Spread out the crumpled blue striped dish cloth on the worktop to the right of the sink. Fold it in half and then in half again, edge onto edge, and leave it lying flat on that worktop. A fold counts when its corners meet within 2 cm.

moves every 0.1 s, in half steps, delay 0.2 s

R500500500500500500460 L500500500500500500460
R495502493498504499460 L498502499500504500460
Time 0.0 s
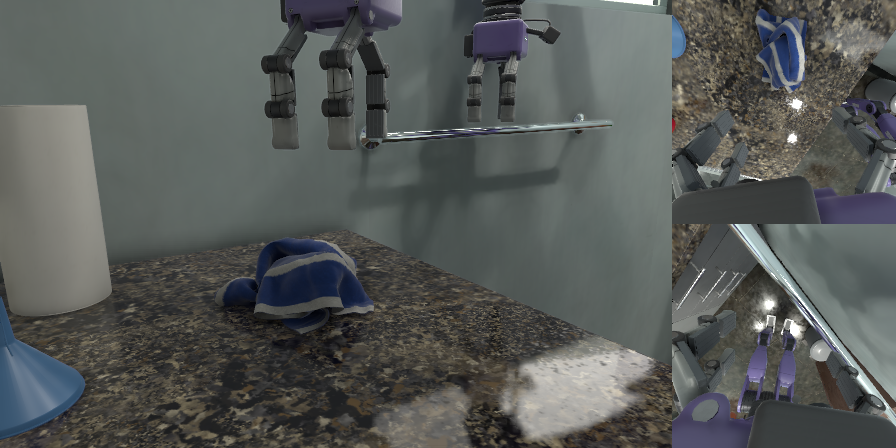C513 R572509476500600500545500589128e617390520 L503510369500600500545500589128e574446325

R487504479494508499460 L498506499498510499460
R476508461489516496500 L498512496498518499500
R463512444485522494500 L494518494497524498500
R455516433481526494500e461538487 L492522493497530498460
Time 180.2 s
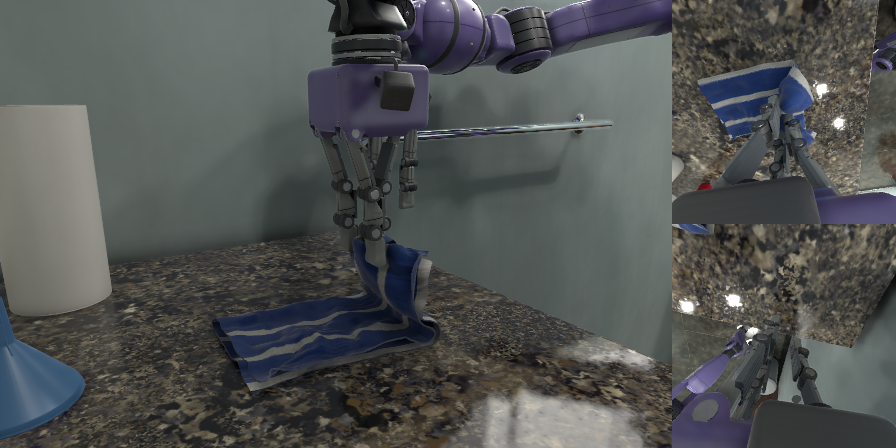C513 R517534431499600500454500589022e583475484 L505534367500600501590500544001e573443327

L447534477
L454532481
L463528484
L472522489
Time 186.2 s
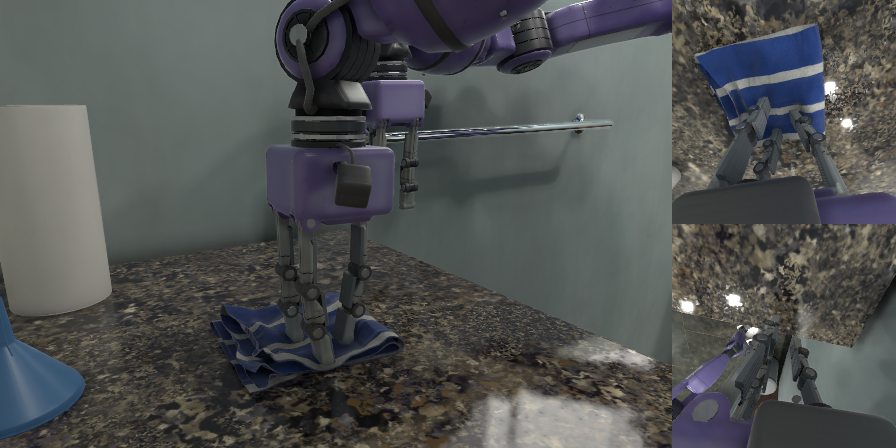C513 R517534431500600500454500589022e583475484 L496550355496600499590504544035e569453328

L484504491
L484504491500500500521
L482504492
L483506493500500500521
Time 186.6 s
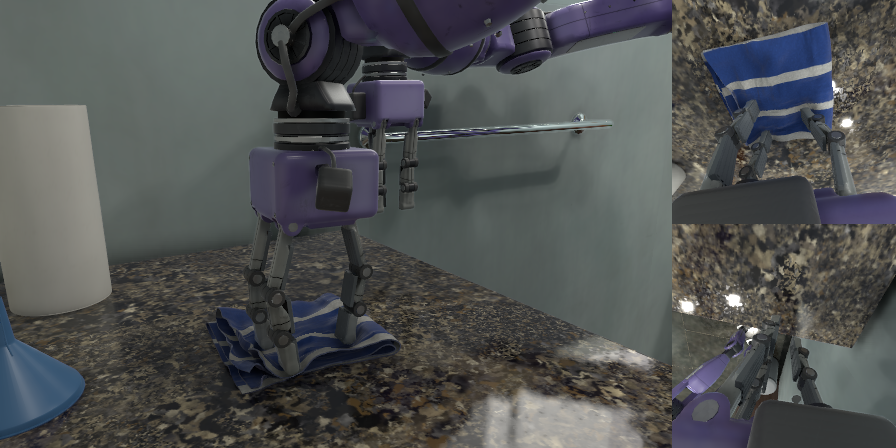C513 R517534431500600500454500589022e583475484 L493550353497600499590503544065e568455329

L483504493
L483506493
L483508493
L486506492
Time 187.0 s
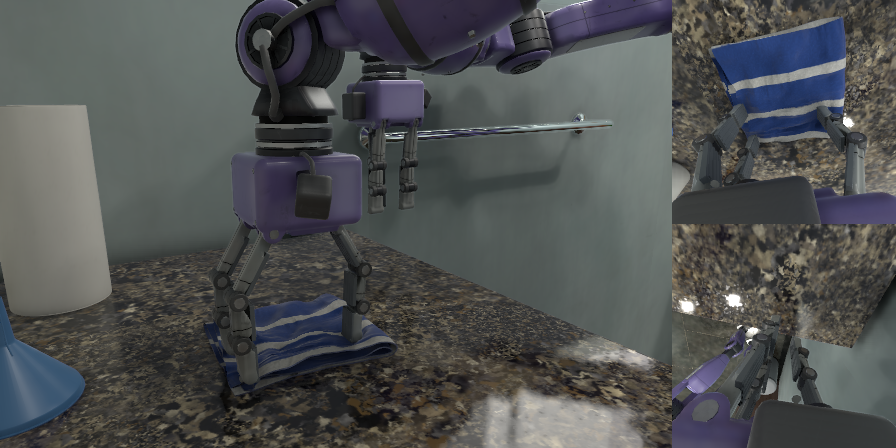C513 R517534431500600500454500589022e583475484 L489551351497600499590503544098e566457331

L490490494
L494472499499500502490
L499456506499500502490
L504452518500500500460
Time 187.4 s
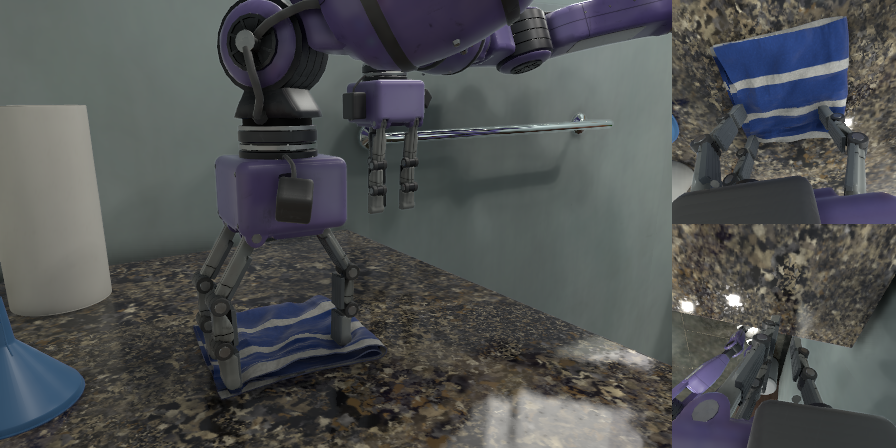C513 R517534431499600500454500589022e583475484 L487551350498600499590502544099e565459332

L503462531500500500460e499480502
L502476540500500500460e494486506
L500482544500500500460
L502482545500500500460
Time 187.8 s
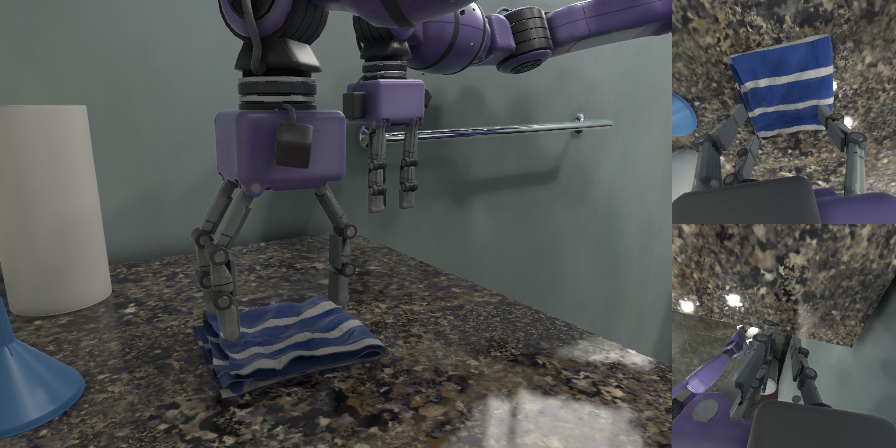C513 R517534431500600500454500589022e583475484 L487542354497600499590503544094e565454332

L505488544500500500460
L506494542500500500460
L507504536501500498460
L507512525501500498463
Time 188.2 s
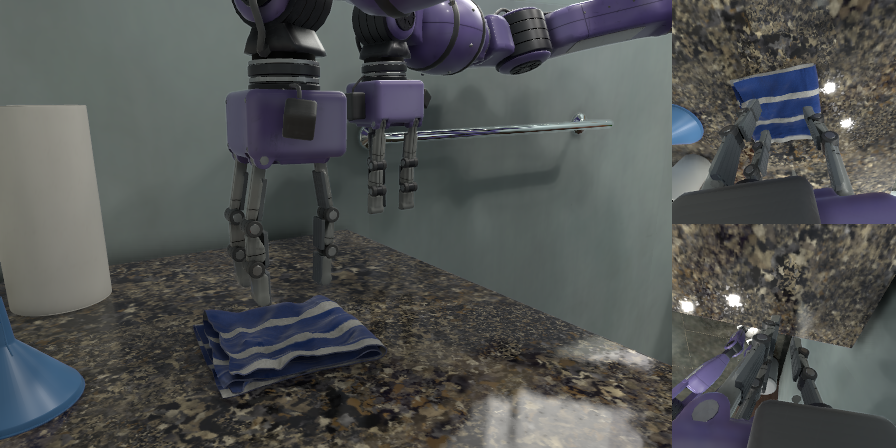C513 R517534431500600500454500589022e583475484 L487538362497600498590504544058e564453333

L507510513
L502504504
hold
hold
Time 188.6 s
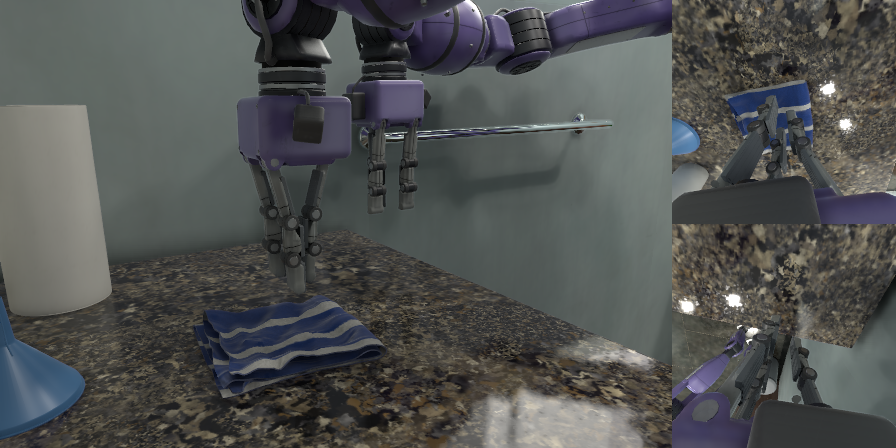C513 R517534431500600500454500589022e583475484 L489539369497600499590503544009e563455334

L496510500497500505509
L492520498495502509500
L489528499495502513500
L489530499495502513500
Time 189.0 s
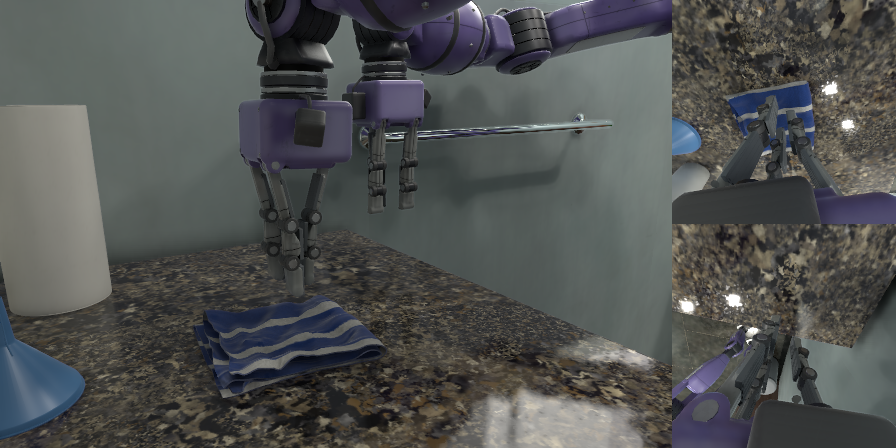C513 R517534431500600500454500589022e583475484 L488540369496600498590505544009e563455334

L494530499495502509500
L496526500497502505500
L498524499
L501522498500500500512
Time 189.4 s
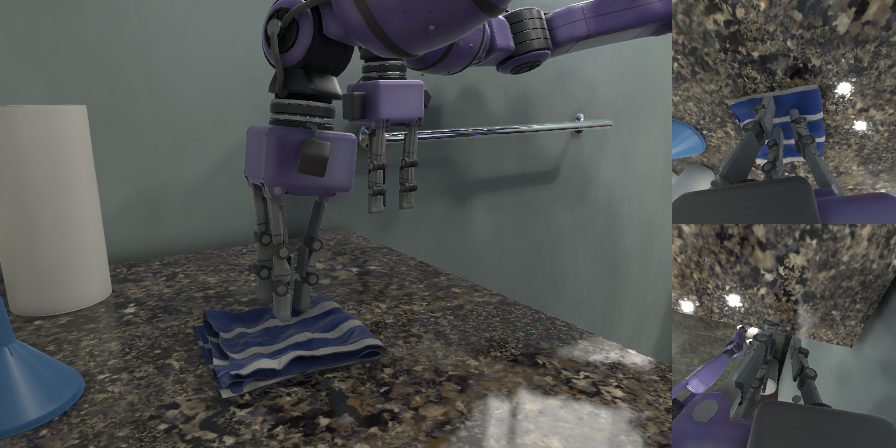C513 R517534431500600500454500589022e583475484 L486547369487599494590514542018e563457334

L500514500
L502512501500500500500
hold
L498508496500500500511
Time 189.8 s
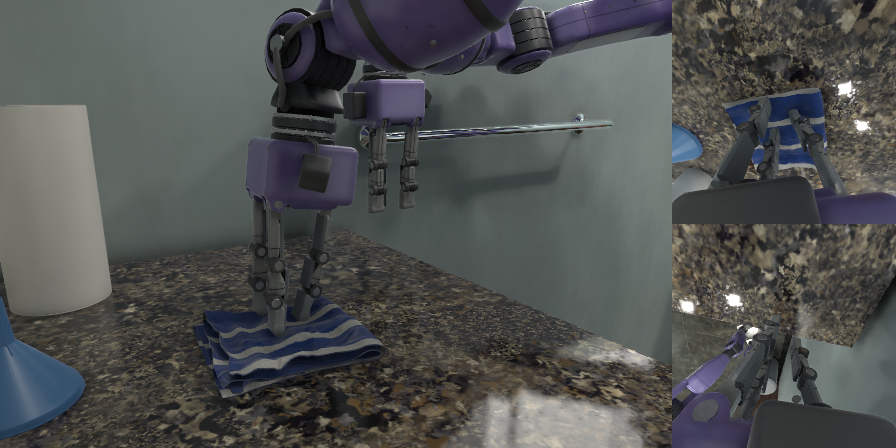C513 R517534431499600500454500589022e583475484 L486550369487599494590515542028e563459334

L492506493502500497500
L490504494502500492513
L487502495502500492500
L487504495504500493513
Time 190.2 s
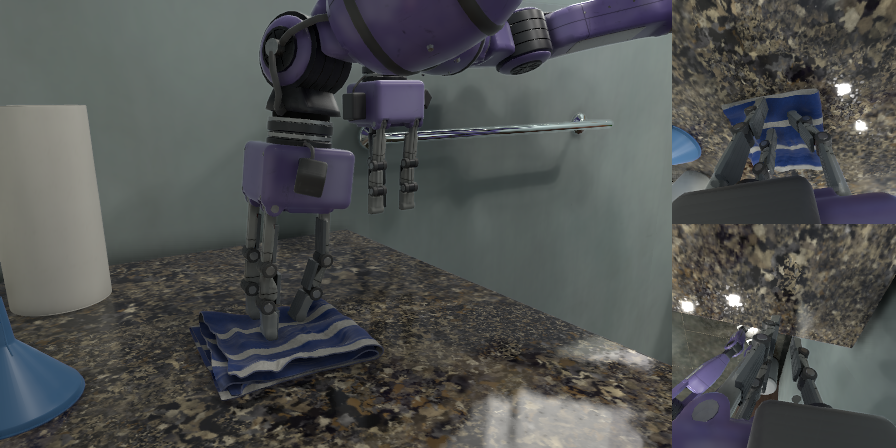C513 R517534431500600500454500589022e583475484 L485550369488599494590513542039e562459335

L488504493
L488504493502500497513
L487504495
L484504496501500498513
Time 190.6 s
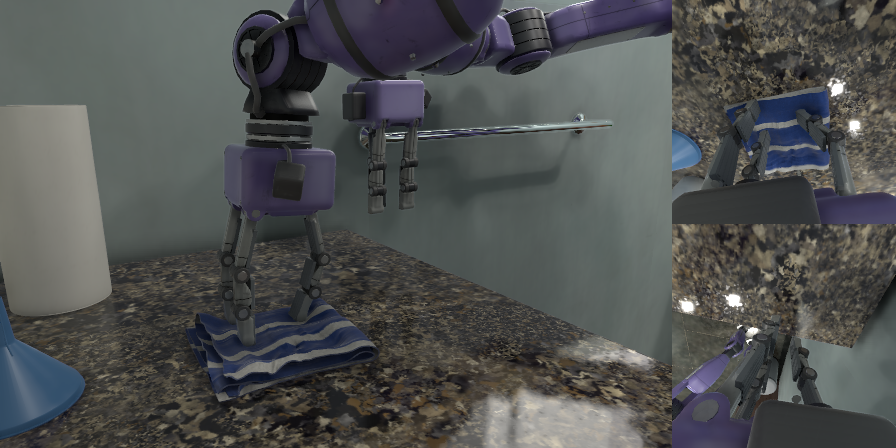C513 R517534431500600500454500589022e583475484 L482551367493600497590508542065e560462337

L485504494501500498500
L487506495501500498514
L488506493501500498500
L488508493
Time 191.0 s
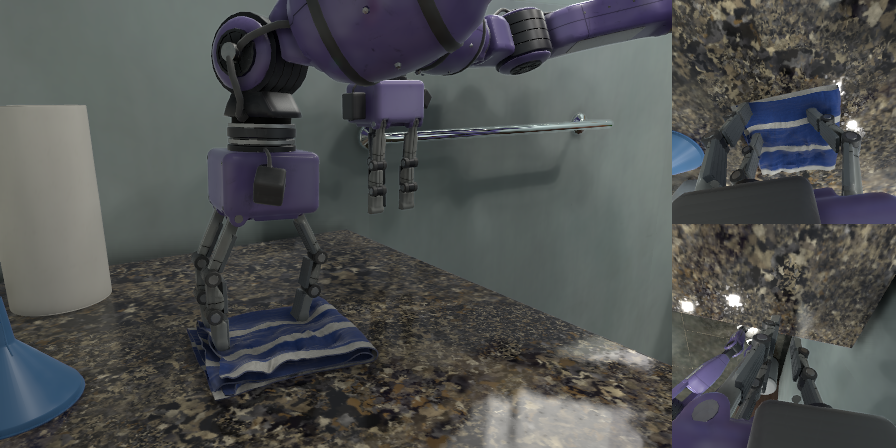C513 R517534431500600500454500589022e583475484 L479551366495600498590505542089e559464340

L487508495
L489508496
L491500495
L498488496
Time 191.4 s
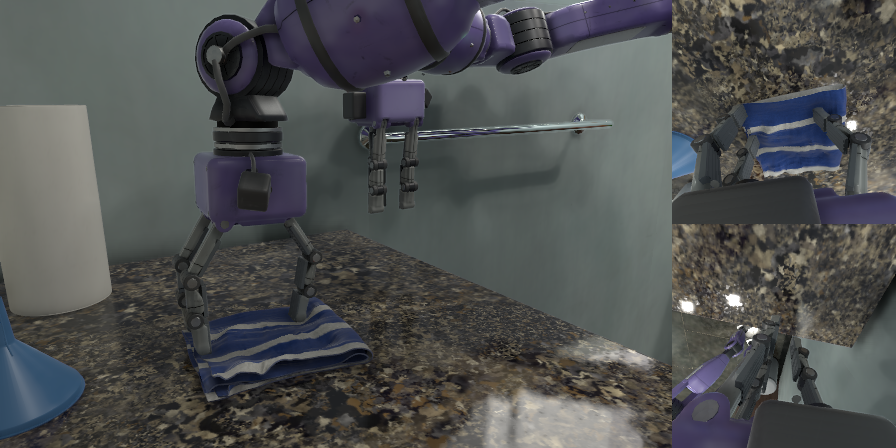C513 R517534431499600500454500589022e583475484 L477552365496600499590504542098e557466342

L502474492500500500500e501476494
L505462487
L509454480
L513454477
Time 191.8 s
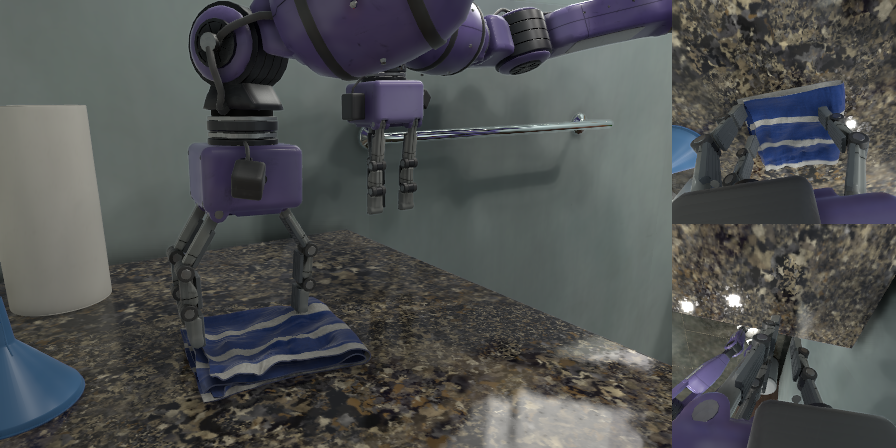C513 R517534431500600500454500589022e583475484 L477548363496600498590504542099e557464342

L508460482
L507474488
L503488495
hold
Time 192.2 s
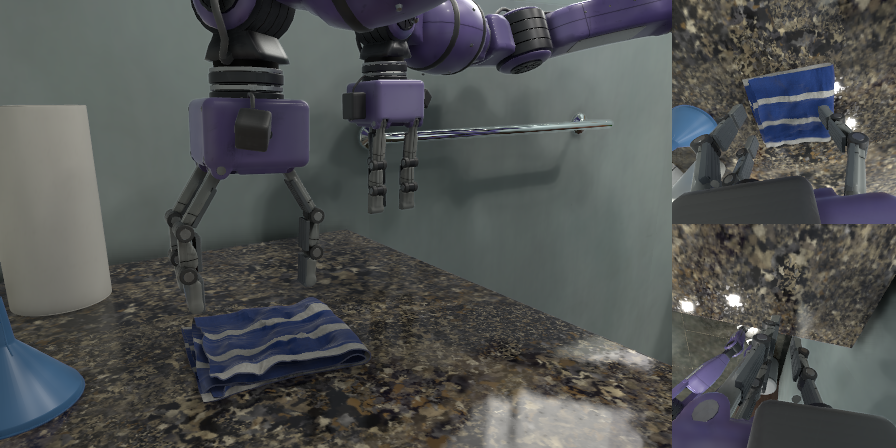C513 R517534431500600500454500589022e583475484 L479539359496600499591504542099e560458338

hold
hold
L507502492499500502460
L512502486498500503460
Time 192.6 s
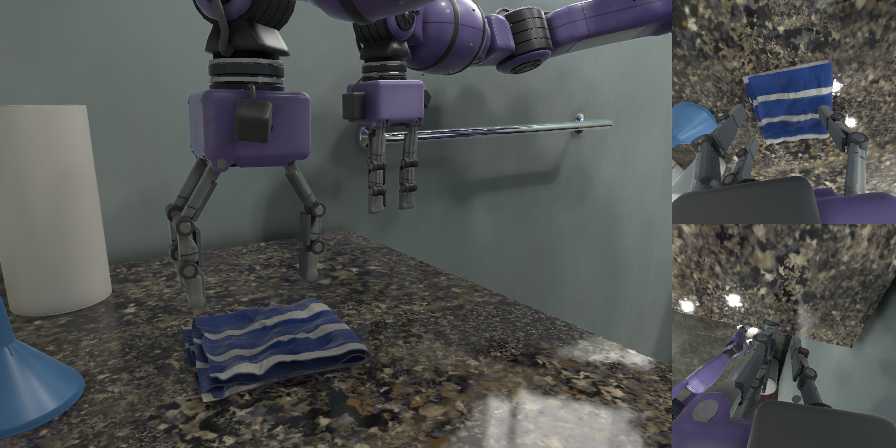C513 R517534431500600500454500589022e583475484 L479538359496600499590504542099e561457337

L515502481498500503460
L515502481498500503500
L516504484498500503460
L516504484497500505460
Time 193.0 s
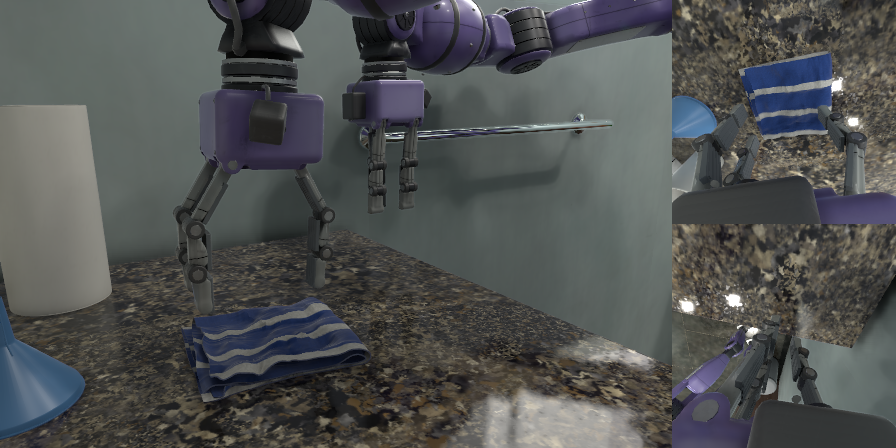C513 R517534431500600500454500589022e583475484 L482539356494600497590507542092e563455334

L514506483498500503460
L514510483499500502460
L513524485499500502460
L510536487
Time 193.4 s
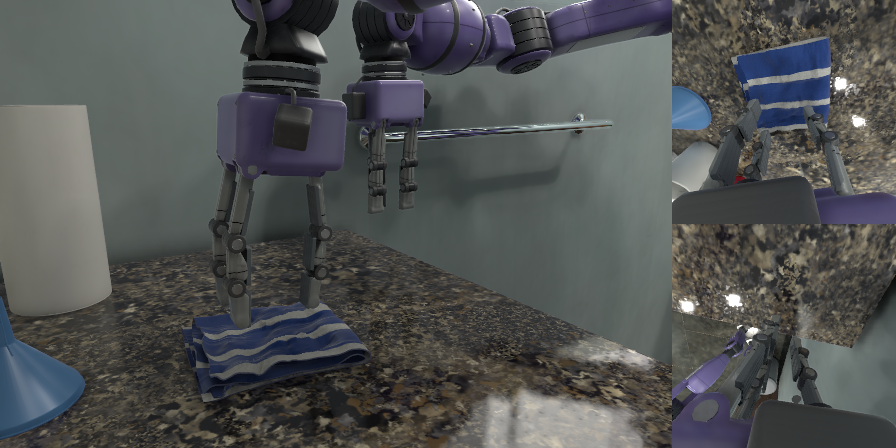C513 R517534431500600500454500589022e583475484 L485540352491599495590511542054e567452331

L506538494
L504534498
L501528498
L501524498500500500512
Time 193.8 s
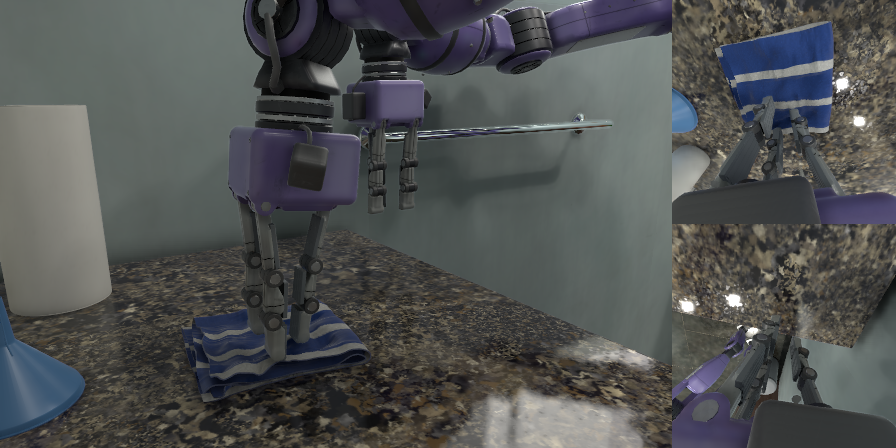C513 R517534431500600500454500589022e583475484 L487547350490599495590511542018e568453330

L501514498
hold
L501512498
hold
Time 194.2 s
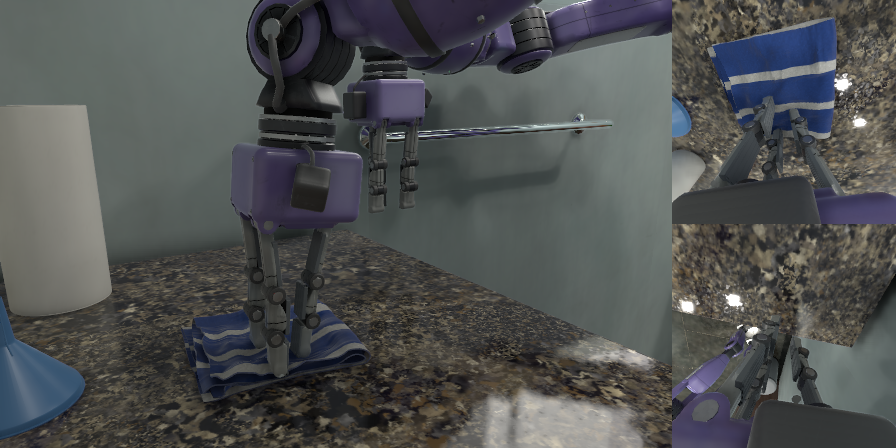C513 R517534431499600500454500589022e583475484 L487550350490599495590511542018e567455330

hold
L498510499500500500511
L493510496501500498500
L488508493501500494515
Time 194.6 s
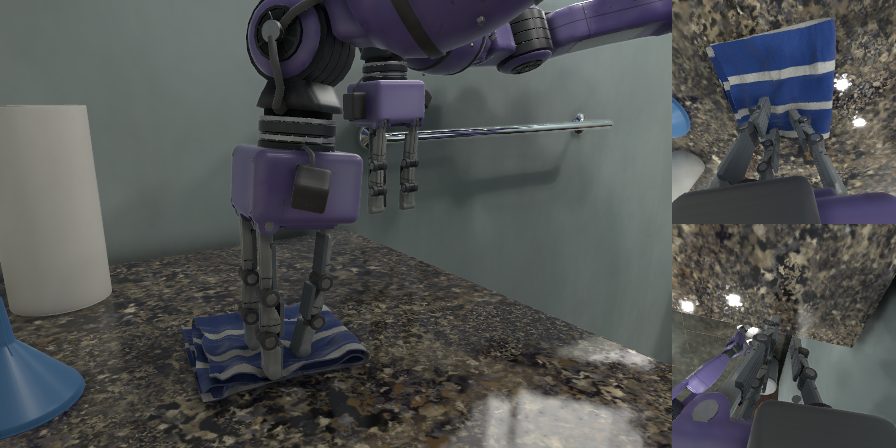C513 R517534431500600500454500589022e583475484 L487550350490599495590511542032e567455330

L486506492501500494500
L487506495503500495514
L487506495
L487506495502500497514
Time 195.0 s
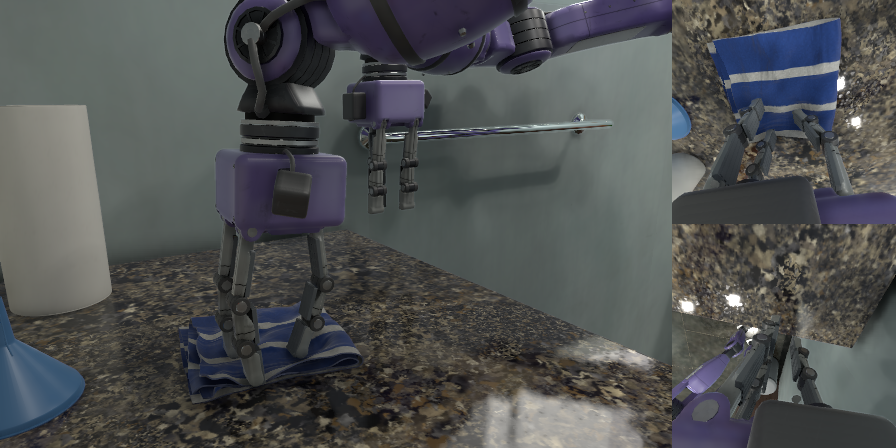C513 R517534431500600500454500589022e583475484 L485550349493600497590508542055e565458332

L487506495
L485508494501500498514
L487508495501500498500
L487508495501500498514
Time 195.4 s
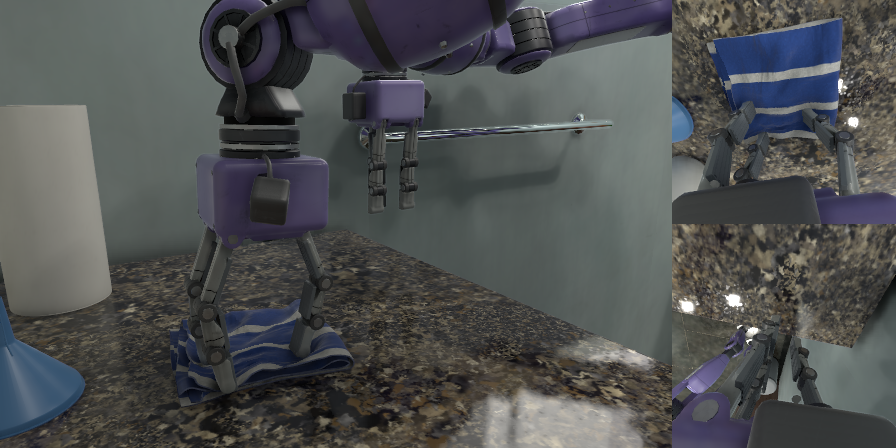C513 R517534431499600500454500589022e583475484 L482551347495600498590505543079e563461334

L487508495
L487510495501500498500
L485510494
L487510495
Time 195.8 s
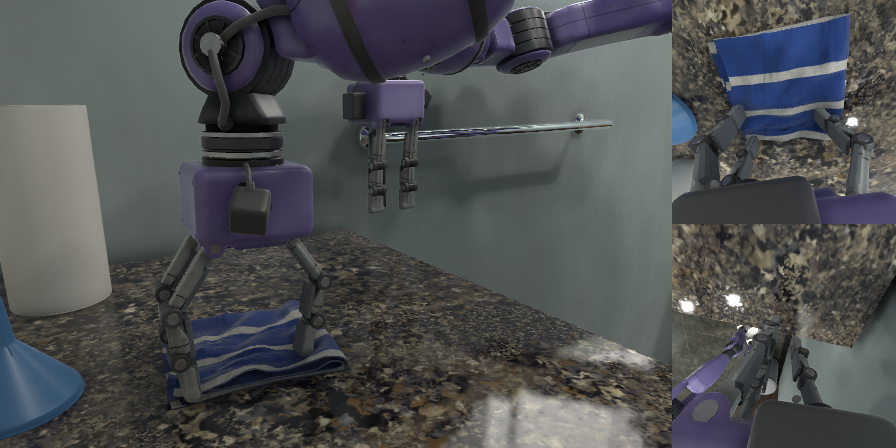C513 R517534431499600500454500589022e583475484 L479552346496600499590504543101e561464336

L493502496
L497490498
L500476500
L505462503
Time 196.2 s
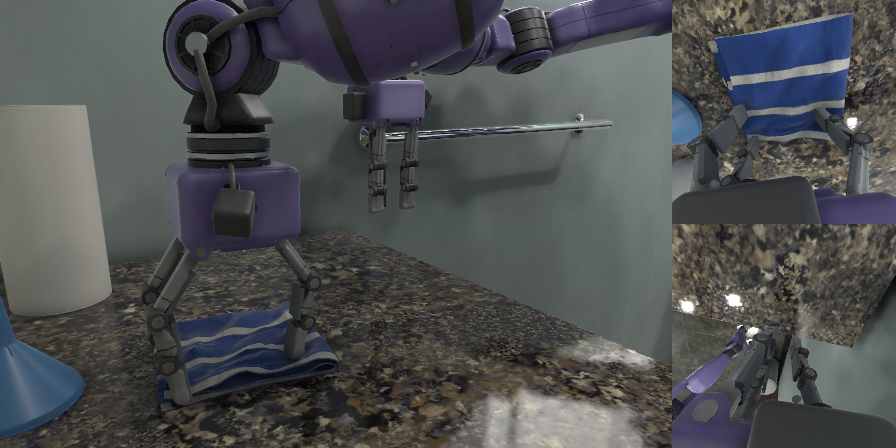C513 R517534431500600500454500589022e583475484 L477552345497600499590503543101e559466339

L512452507
L517450507
L511460504e509466489
L507474504
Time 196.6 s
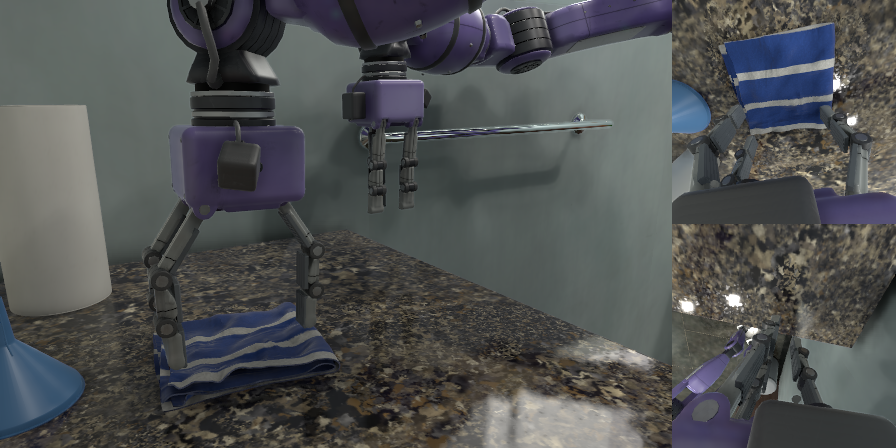C513 R517534431500600500454500589022e583475484 L479543346497600499590504543102e561461336

L503486502
hold
hold
L500502500
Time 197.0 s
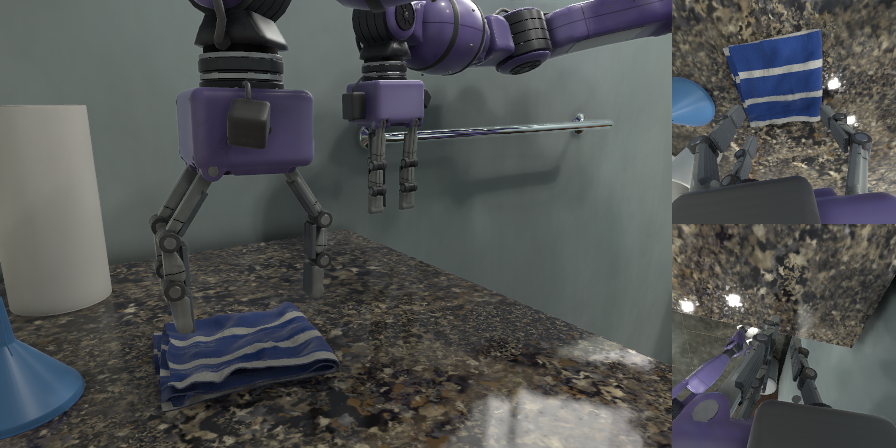C513 R517534431500600500454500589022e583475484 L480538347497600499590504543102e563455334

hold
hold
L494506494505500496500
L488512489510500494500
L485522487513500493500
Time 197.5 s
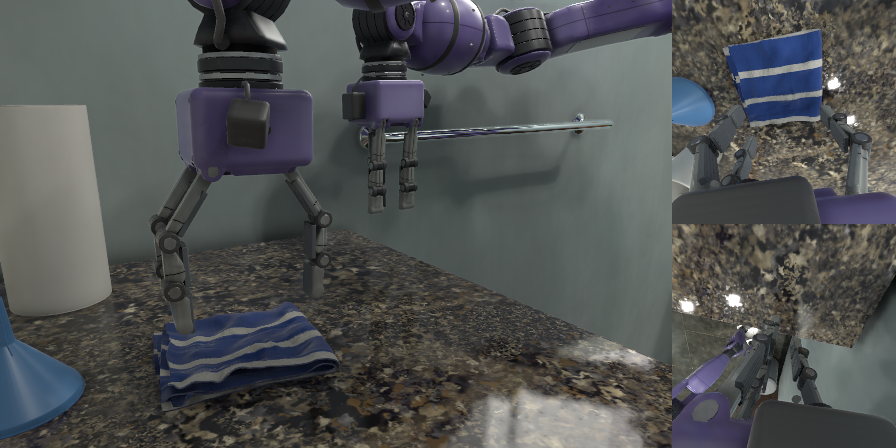C513 R517534431500600500454500589022e583475484 L480538347497600499590503543102e563456334

L485526487515500494500
L487526490511500497500
L492522493
L498514496
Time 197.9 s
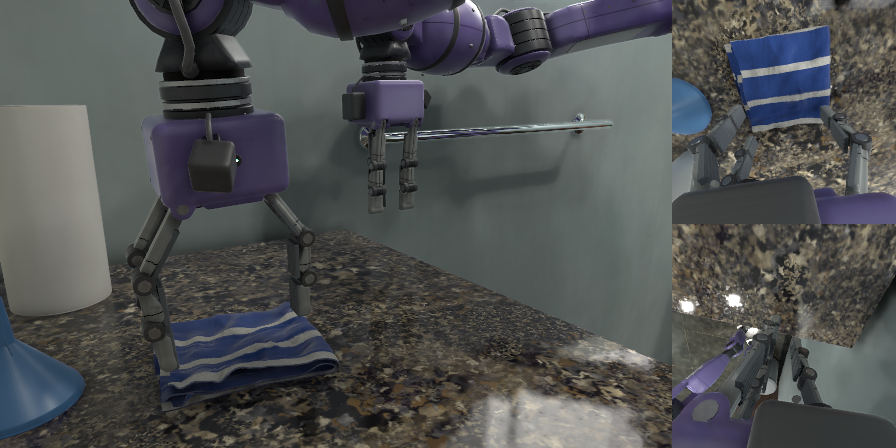C513 R517534431500600500454500589022e583475484 L477543344502600510590494542102e559462339

hold
hold
L500500500
L500502500
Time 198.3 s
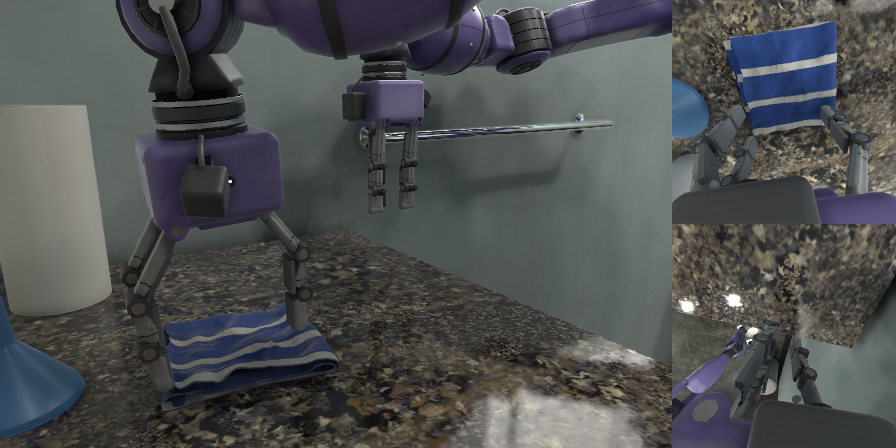C513 R517534431500600500454500589022e583475484 L477545343502599510590494542102e557465341

L499508502
L497516501
L498518499
L498516499
L500514500
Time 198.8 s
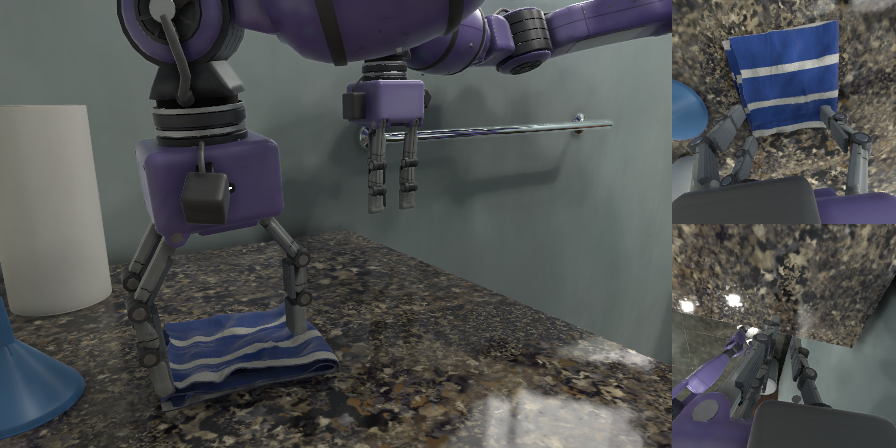C513 R517534431500600500454500589022e583475484 L477547343502599510590494542102e557467342

L500514500
hold
L500500500
L500488500
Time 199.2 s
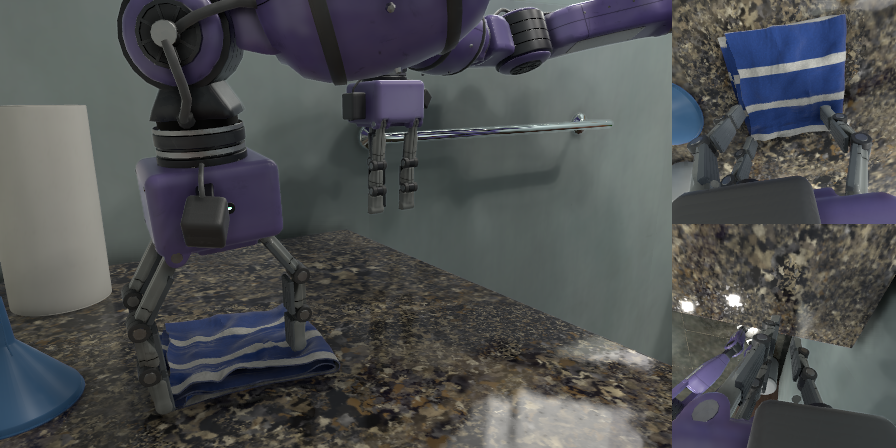C513 R517534431500600500454500589022e583475484 L476550343502599510590494542102e556469343

L501478498
L504466498
L508460498
L514452496501500498500
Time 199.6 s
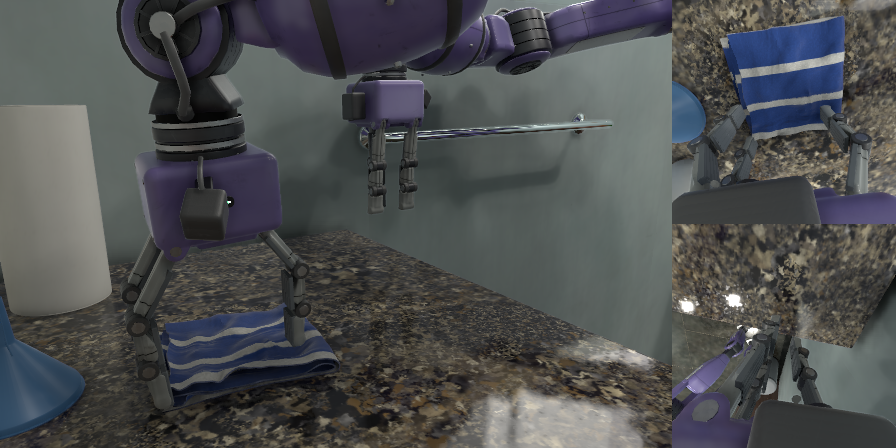C513 R517534431500600500454500589022e583475484 L476548343502599510590494543102e557467342

L520448497
L518456496
L514470496
L505486498
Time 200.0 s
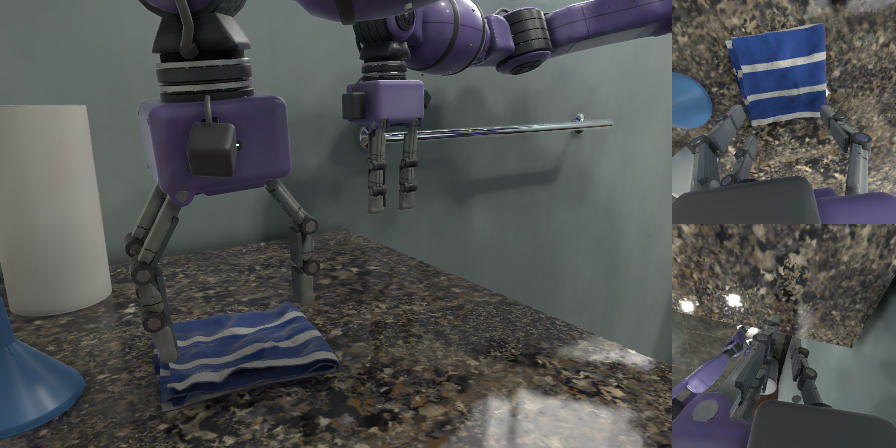C513 R517534431500600500454500589022e583475484 L479538342503599510590493542102e560460337

hold
hold
hold
R500490500500500500540 L512486500497498501525
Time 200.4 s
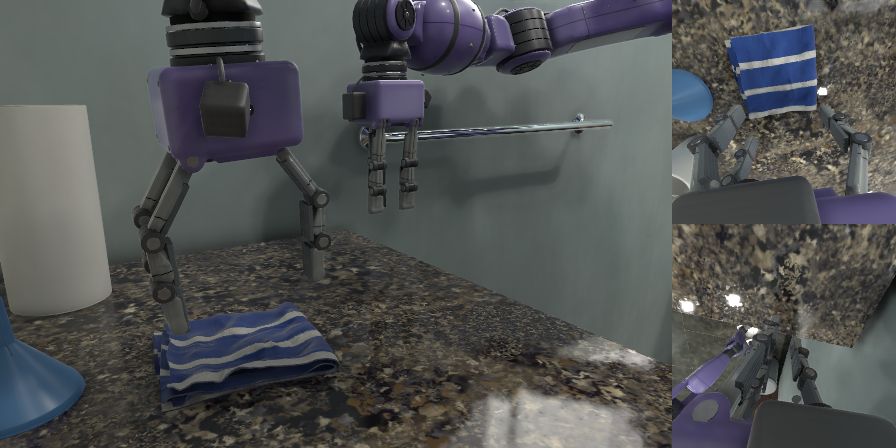C513 R517534431500600500454500589022e583475484 L481534342503599510590493542102e562458335

R500480500500500500540 L525470500495494502500
R502474501500500500540e499480502 L542450499492488502500
R502476501500500500540e499480502 L559438501490484501500
R500476500500500500540e497484501 L574436503490486501500
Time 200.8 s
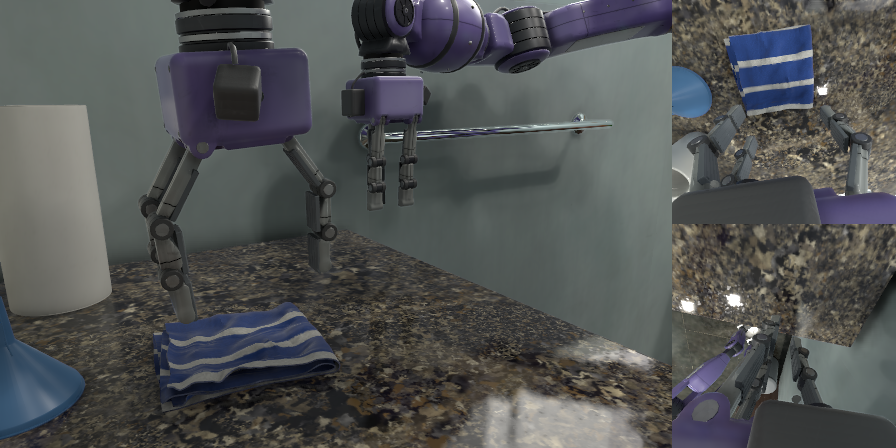C513 R517532431500600500454500589022e583474484 L483531342502600508589495544102e565454332

R502480501500500500540 L586450507493490501500
R500478500500500500540 L592460508496494500500
R500478500500500500540 L597468511
R500488500500500500540 L601476513e570422494
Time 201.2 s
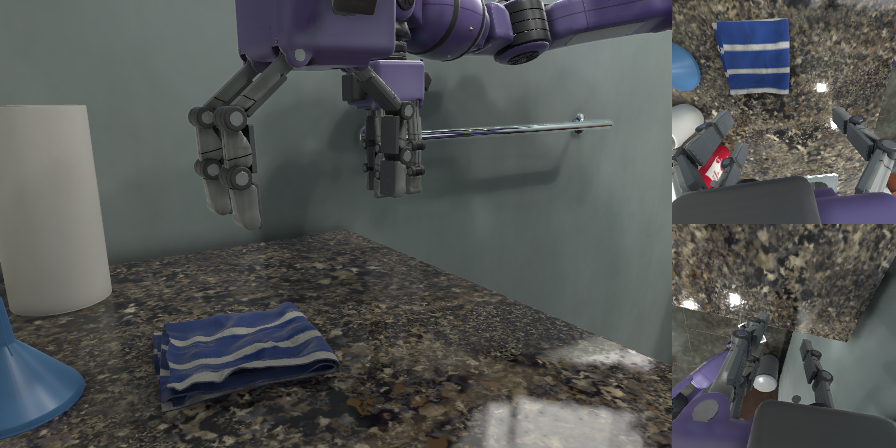C513 R517527431500600500454500589062e582471484 L499518343499600500584500554127e579435324

R500496500500500500540 L601480513e571430496
R500500500500500500536 L594480512e570438503
L586482510
L567488508
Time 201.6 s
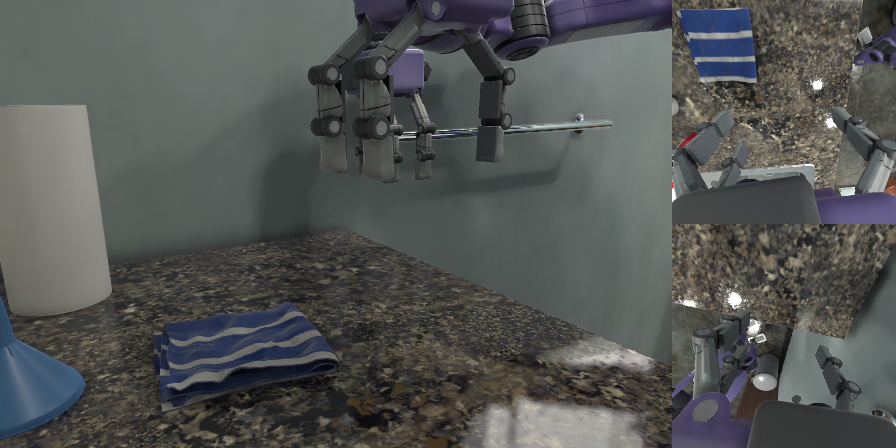C513 R517524431500600500454500589111e582469484 L520512346499600499584501554127e595417323

L541490505
L519498504
hold
R498502499
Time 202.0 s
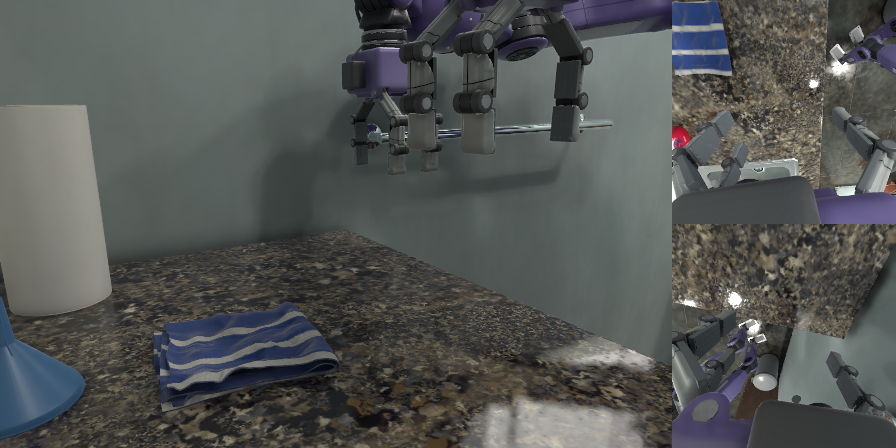C513 R517524431500600500454500589127e582469484 L535509347499600500584501554127e606408324

L500500500
hold
hold
L500500500500498500500
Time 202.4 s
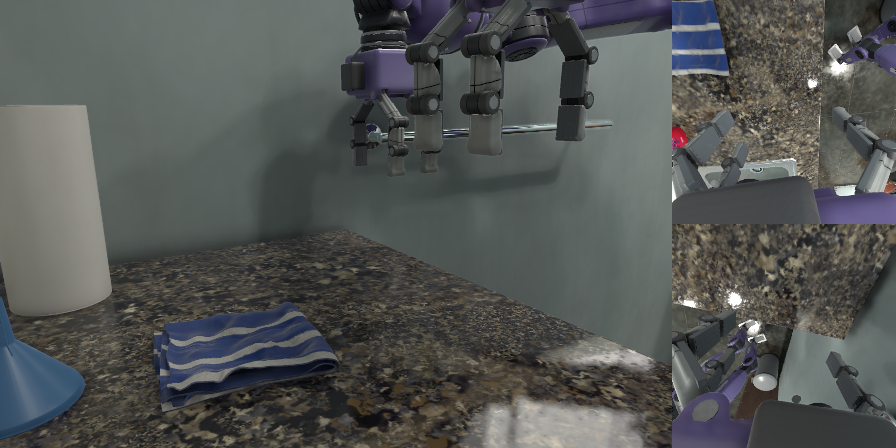C513 R517524431500600500454500589128e582469484 L535509348500600500584500554127e606408324

R500500500
hold
hold
hold
hold
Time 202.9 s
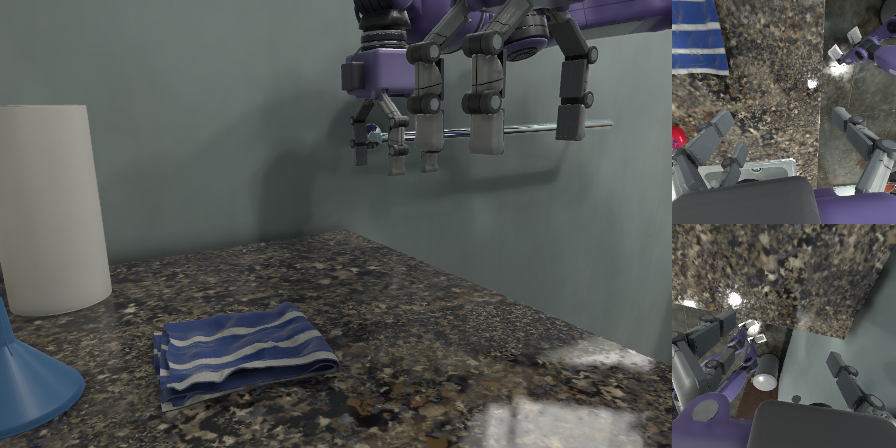C513 R517524431500600500454500589127e582469484 L535509348500600500584500555127e606408324

hold
hold
hold
hold
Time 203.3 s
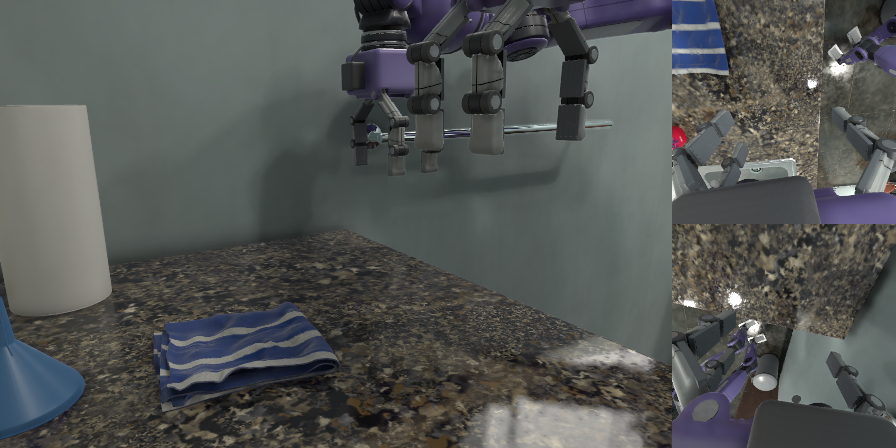C513 R517524431500600500454500589127e582469484 L535509348500600500584500555127e606408324

hold
hold
hold
hold
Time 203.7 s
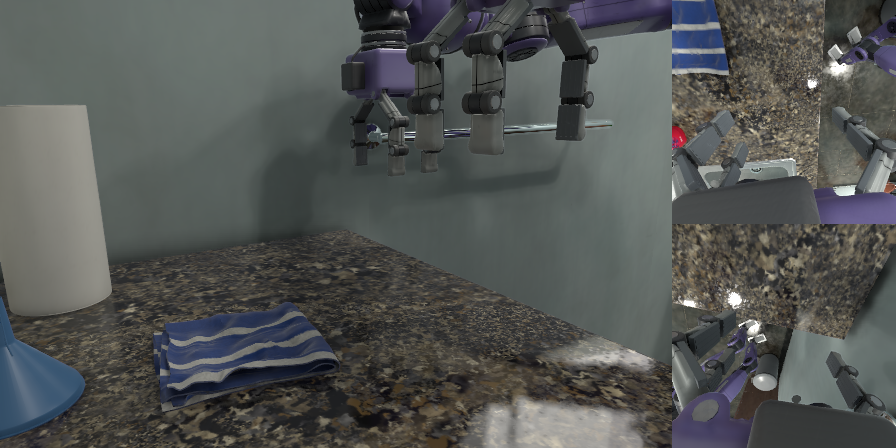C513 R517524431500600500454500589127e582469484 L535509348500600500584500555127e606408324

done
